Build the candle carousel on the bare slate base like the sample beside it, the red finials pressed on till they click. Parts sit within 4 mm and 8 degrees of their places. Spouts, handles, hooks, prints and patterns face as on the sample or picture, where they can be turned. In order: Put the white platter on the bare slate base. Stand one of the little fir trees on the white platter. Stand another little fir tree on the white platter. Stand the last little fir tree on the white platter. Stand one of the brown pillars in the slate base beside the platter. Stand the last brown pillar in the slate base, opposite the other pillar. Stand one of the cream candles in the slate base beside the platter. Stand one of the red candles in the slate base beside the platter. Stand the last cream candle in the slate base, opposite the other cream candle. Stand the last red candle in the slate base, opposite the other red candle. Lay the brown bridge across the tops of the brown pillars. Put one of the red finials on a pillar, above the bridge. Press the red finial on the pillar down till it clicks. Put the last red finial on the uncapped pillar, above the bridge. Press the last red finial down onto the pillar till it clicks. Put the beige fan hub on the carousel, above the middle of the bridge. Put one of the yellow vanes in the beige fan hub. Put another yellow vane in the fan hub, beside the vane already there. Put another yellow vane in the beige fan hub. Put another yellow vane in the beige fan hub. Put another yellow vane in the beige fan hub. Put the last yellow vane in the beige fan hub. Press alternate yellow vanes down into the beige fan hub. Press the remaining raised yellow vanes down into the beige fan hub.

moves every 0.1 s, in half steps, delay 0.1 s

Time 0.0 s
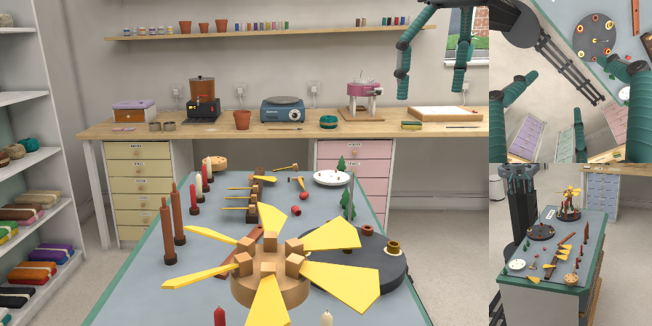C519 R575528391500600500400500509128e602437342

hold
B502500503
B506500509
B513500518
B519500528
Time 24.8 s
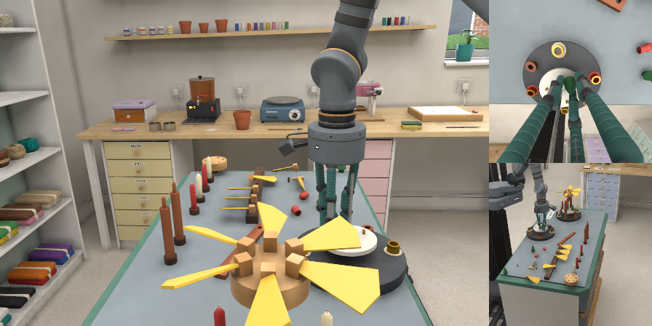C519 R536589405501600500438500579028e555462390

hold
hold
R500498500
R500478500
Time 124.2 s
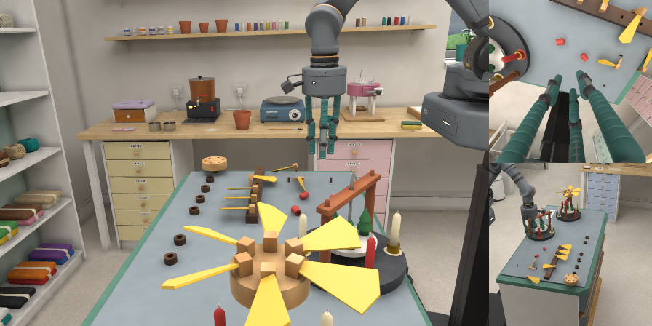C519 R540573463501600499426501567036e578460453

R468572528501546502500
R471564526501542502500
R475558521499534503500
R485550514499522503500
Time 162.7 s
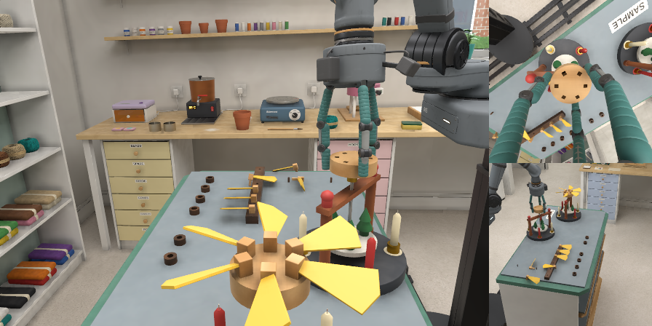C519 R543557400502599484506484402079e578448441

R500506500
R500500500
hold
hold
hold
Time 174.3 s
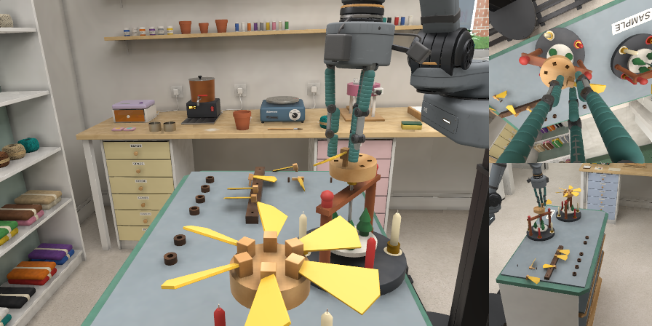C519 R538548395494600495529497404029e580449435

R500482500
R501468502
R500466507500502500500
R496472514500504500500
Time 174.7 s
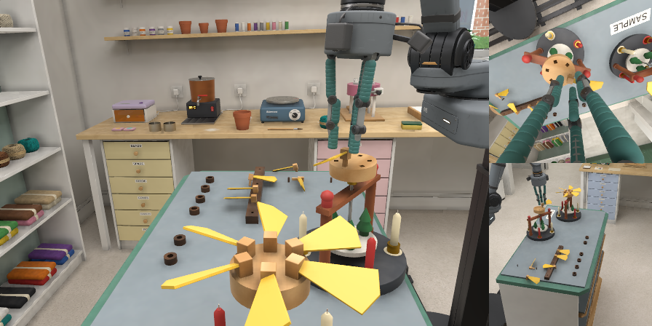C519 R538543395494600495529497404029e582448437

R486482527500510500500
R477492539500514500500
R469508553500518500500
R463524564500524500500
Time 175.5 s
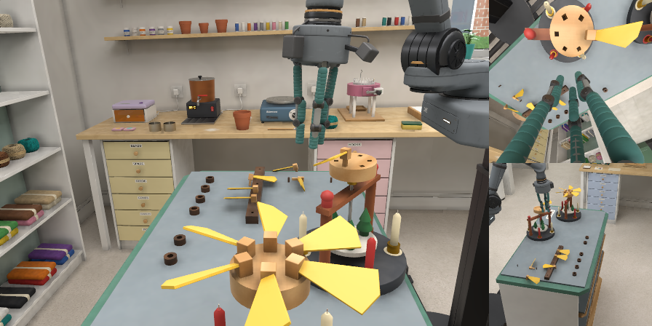C519 R526550417493600497500497400029e576448445

R458560574499530503500
R459560573499530503500
R459560573501528502500
R459560573501528502500
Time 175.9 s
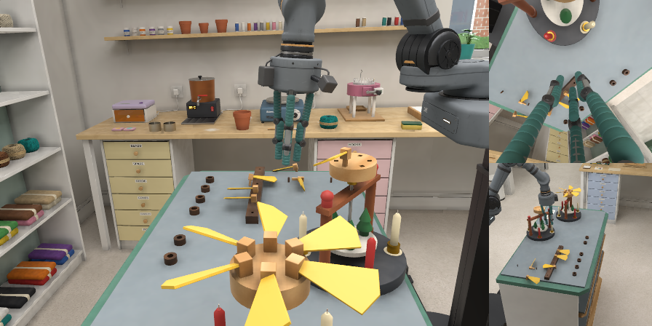C519 R515565435492600499475497403029e563453451

R458560574498530501500
R457560572498530501500
R458560571499530503500
R462556569499528503500
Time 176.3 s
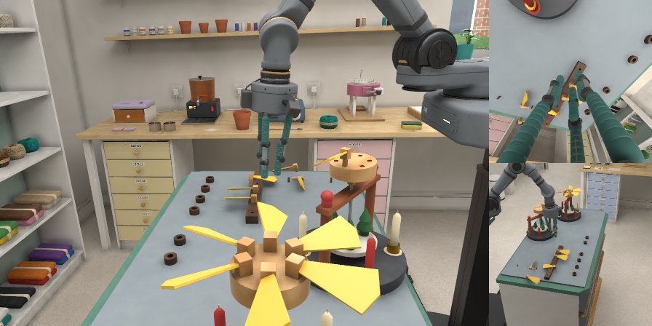C519 R506579451492600500454496412029e550461458

R468546556501522502500
R477538539501516502500
R485534523
R492530510501502502500
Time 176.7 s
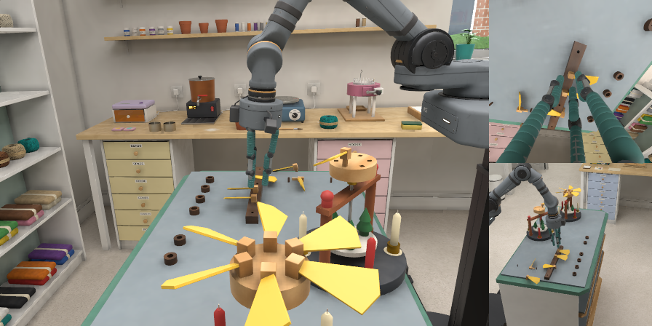C519 R500588460491600501443496418029e542468463

R498520501
R499506498
hold
hold
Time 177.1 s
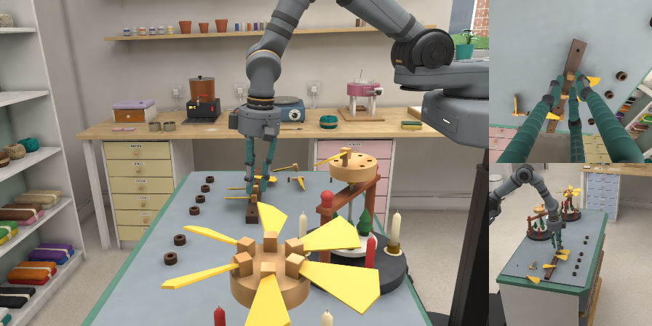C519 R500591460491600502443496418029e541470463

hold
R497516499
R497532499498502501500
R496536500
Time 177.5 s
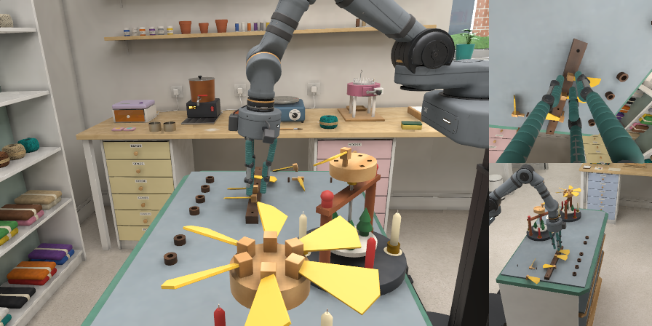C519 R500594460491600501442496418029e539472463

R497530502
R498516501
hold
hold
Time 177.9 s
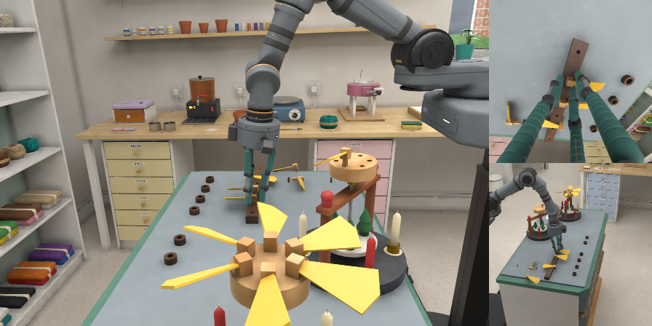C519 R499598460490600501442495419029e537475463

R500500500500500500471
hold
hold
hold
hold
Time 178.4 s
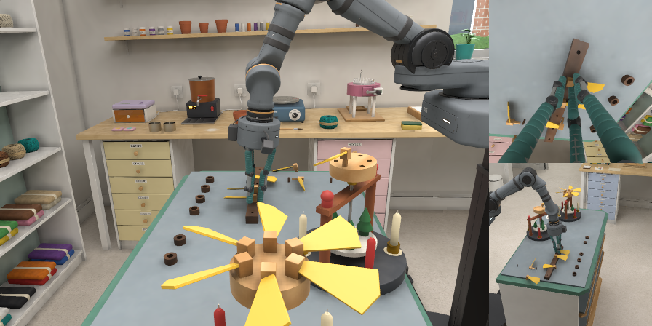C519 R499598460490600501442495419018e537475463

hold
hold
hold
hold
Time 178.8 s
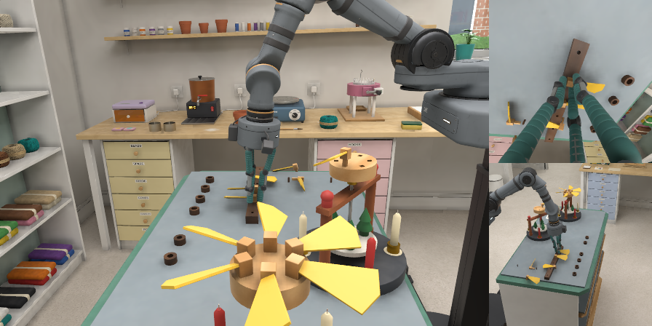C519 R499598460491600501442495419016e537475463

hold
R500480500
R501462497
R505456488
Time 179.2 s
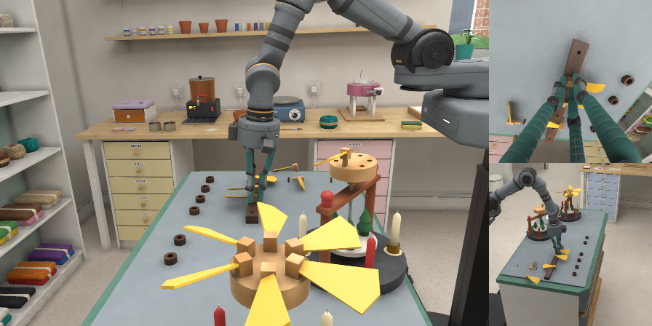C519 R499597460491600501442495419016e538474463

R513460474503500501500
R527454456503502498500
R536444439502504496500
R541438432502504496500
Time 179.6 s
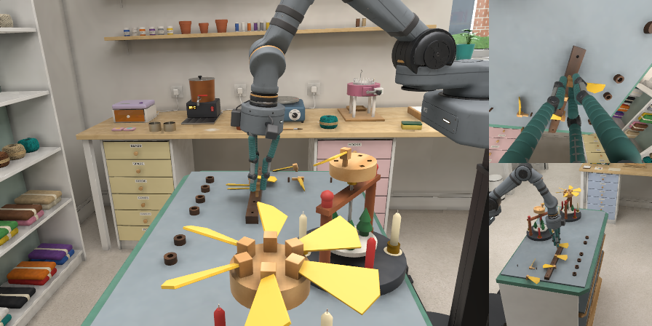C519 R502587455490600502442496419016e544466459

R542436429502504496500
R543434428502504496500
R543434428502504496500
R543436428502506496500
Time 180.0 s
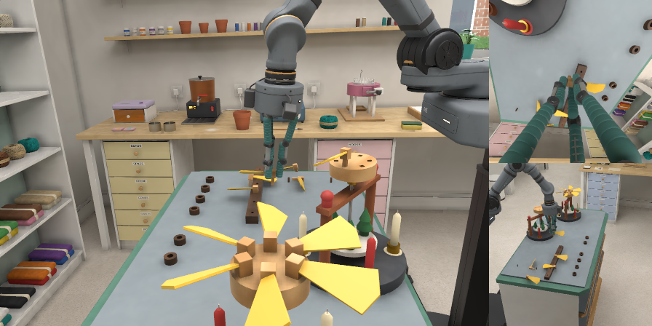C519 R511573440492600504439498421016e557457449

R542436429502506496500
R541436427502504496500
R541436427502504496500
R542438426502504496500
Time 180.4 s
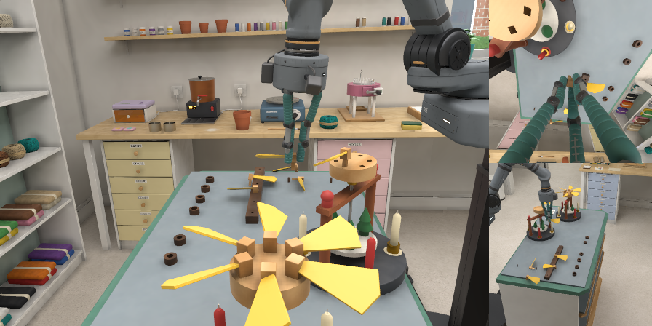C519 R521558424494600506436501423016e569452442

R544440425502504496500
R542450429502504496500
R538462434
R529480450501502497500
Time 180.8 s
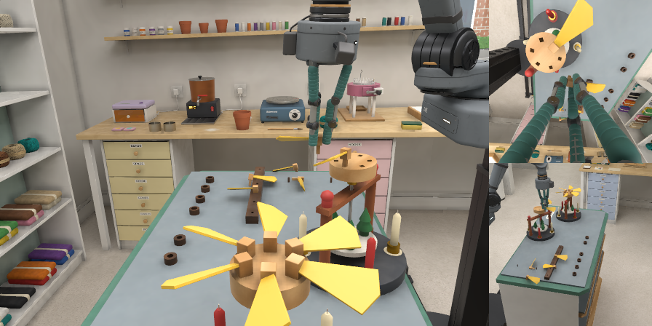C519 R530545409496600508434504425016e577450435

R518494468
R509510483
R503520494500500500500
R501516497
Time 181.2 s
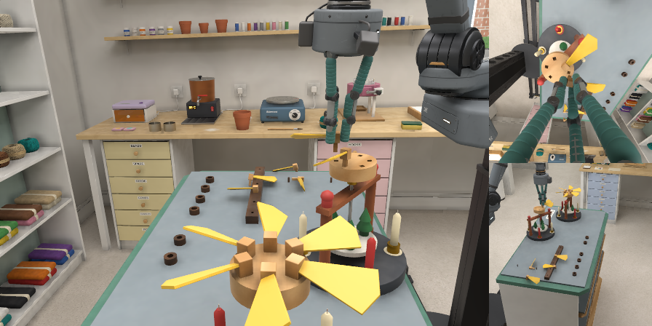C519 R535543401497600509433505426016e579451430

hold
hold
hold
hold
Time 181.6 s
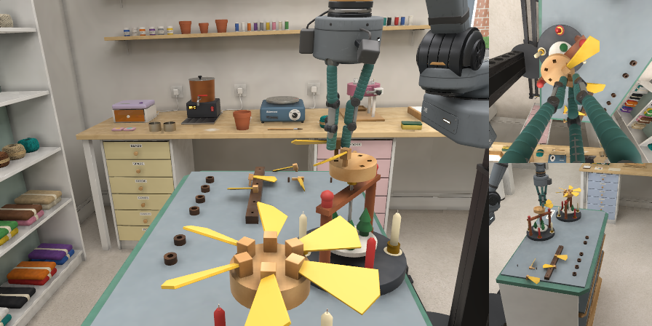C519 R535545401497600509433505426016e579451430

R498502501499502498500
R500504500500504496500
R500508500500504496500
R500510500
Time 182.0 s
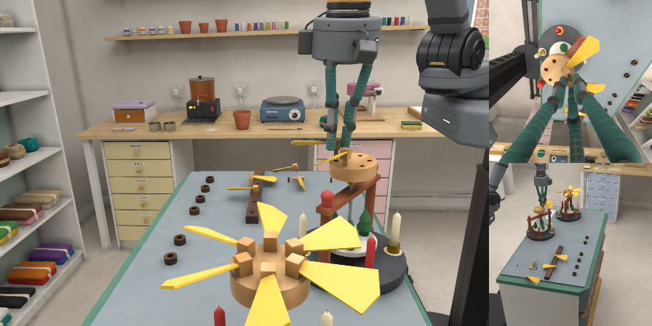C519 R535546401499600509432506427016e578451430

R500512500
R503512501
R503510501
hold
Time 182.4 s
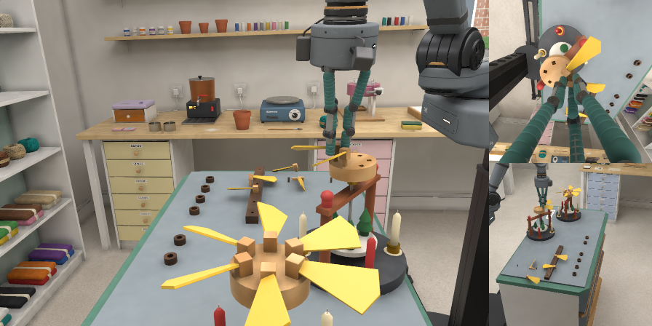C519 R535548401500600508431506428016e577452429

R500500500
hold
hold
hold
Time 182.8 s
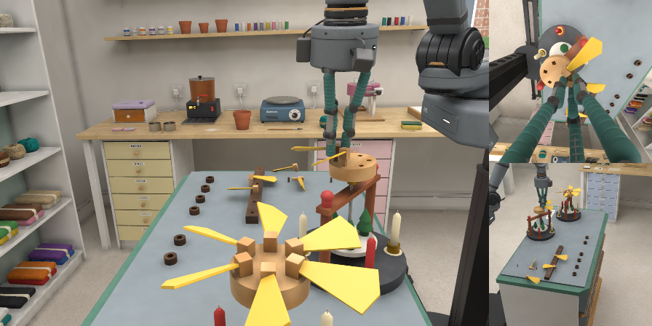C519 R535548401500600508431506428016e577452429

hold
hold
R500500500500500500513
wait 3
R500498500
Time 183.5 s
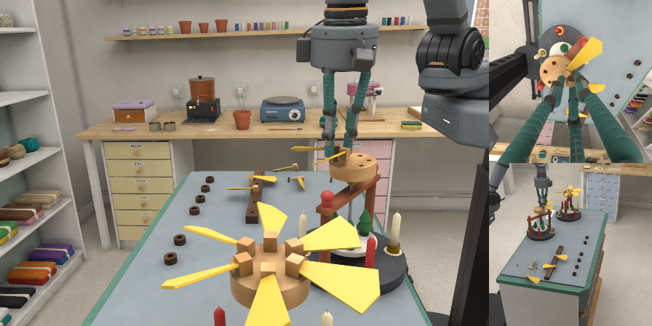C519 R535548401500600508431506428029e577452429

R501484497
R501468497
R498466501500498500500
R496476509500496500500
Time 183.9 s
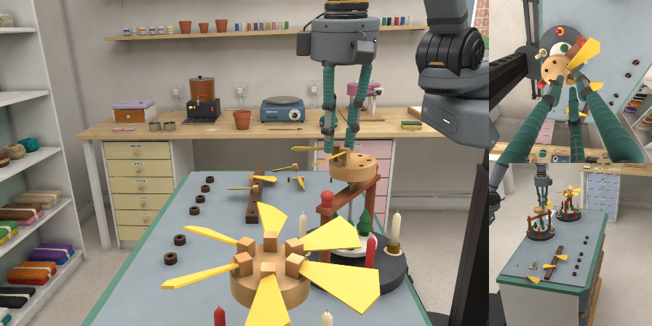C519 R535544400500600508432506427029e578451430

R490492527499490498500
R482506545499484498500
R473518569497478499500
R467522587497472499500
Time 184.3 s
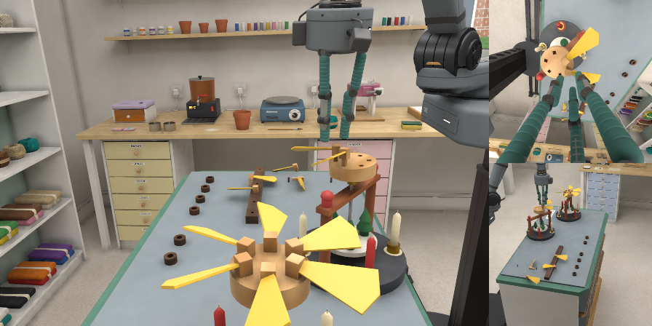C519 R532543407500600508439506421029e577450436

R466522596497468499500
R466524599497466499500
R465526597496468500500
R465528597497468499500
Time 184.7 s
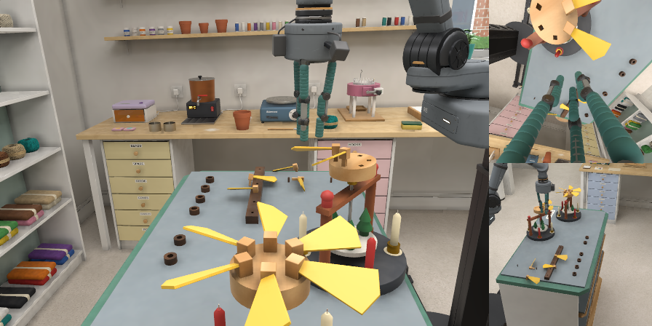C519 R525548428499600505459504409029e573449449

R465530597497466499500
R467534594497466499500
R467538594498466501500
R466542592497466502500
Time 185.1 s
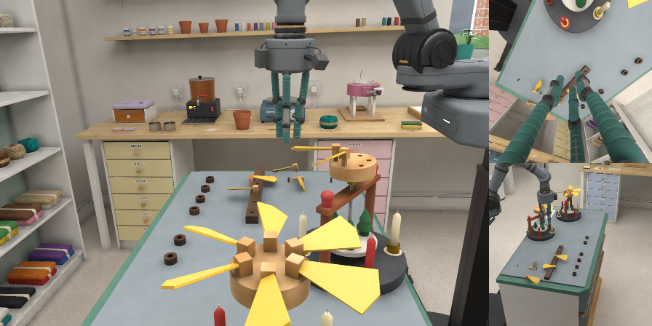C519 R518554447499600502480501402029e567450459

R468546591496468500500
R468550591497468499500
R468552588498466501500
R469552586497466502500
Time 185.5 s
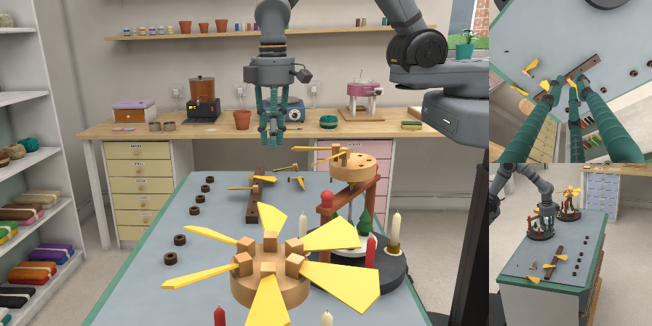C519 R511565467499600498505498400029e557454472

R469554586497468502500
R468554588498468501500
R469554586498468501500
R472550579497468502500
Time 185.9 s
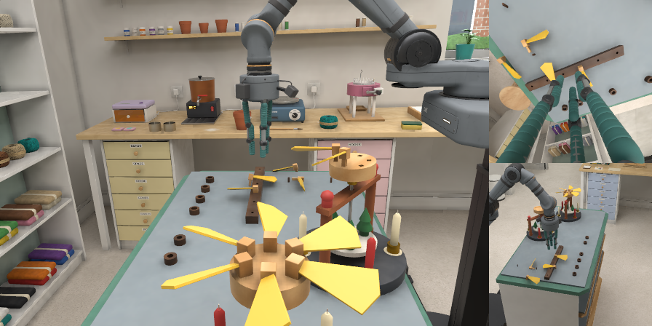C519 R504576486499600496530496405029e547463486

R478542562497474502500
R484532544498484501500
R492528521501492502500
R497530506501496502500
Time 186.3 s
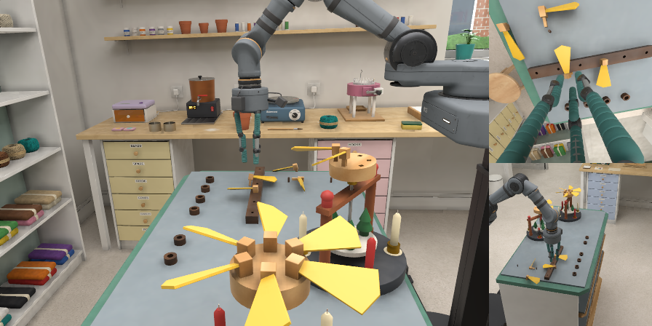C519 R499586500501600493547493412029e540472497

R500520500
hold
R500500500
hold
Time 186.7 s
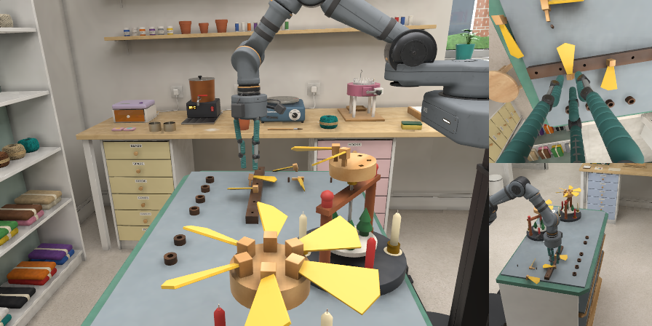C519 R498590500500600493549494413029e539475498

hold
R499516498
R501532497
R501534497
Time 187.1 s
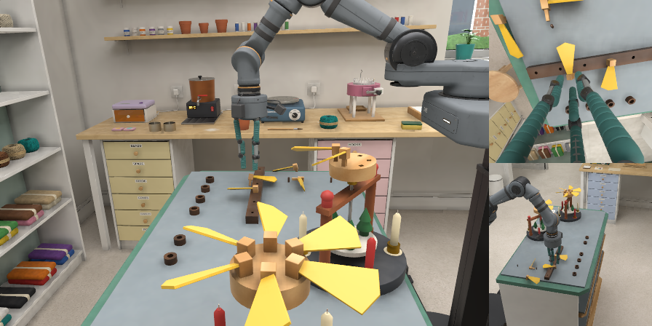C519 R498593500500600493549494413029e537477498

R501528497501500502500
R500516500
hold
hold
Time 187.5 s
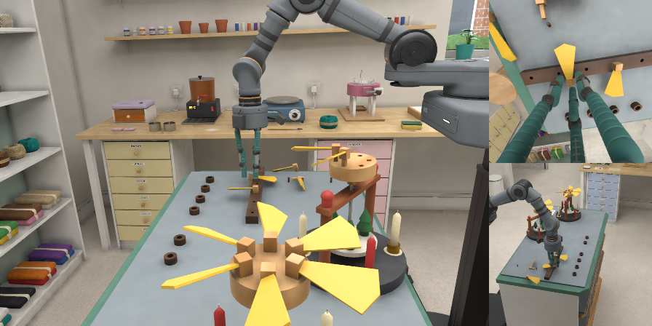C519 R498598500499600494549495413029e536479498

hold
R500500500500500500471
hold
hold
hold
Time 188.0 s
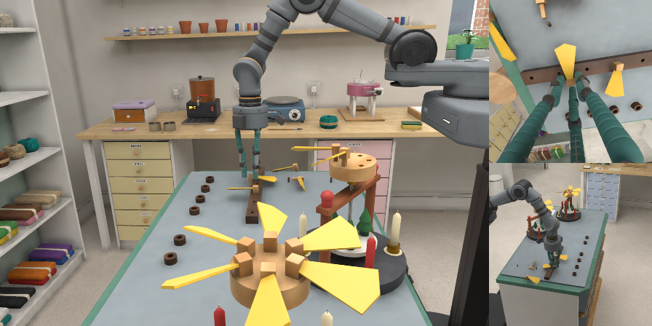C519 R498598500499600494548495413025e536479498

hold
hold
hold
hold
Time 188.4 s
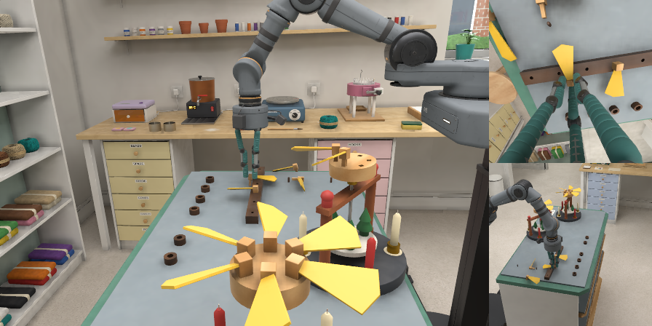C519 R498598500499600494549495413019e536479498

hold
hold
R501484497
R503470494
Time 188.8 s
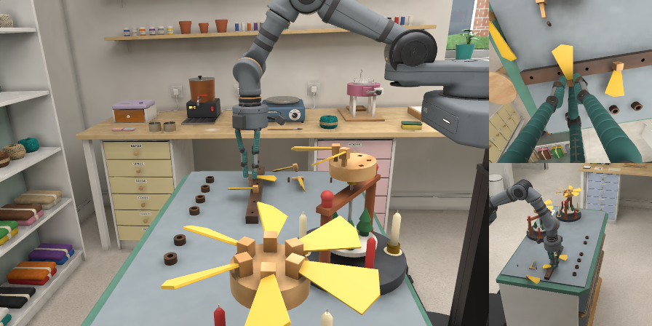C519 R498597500499600494548495413018e537478498

R509466481503500498500
R518468464505502497500
R526462441509504495500
R532454425509506492500
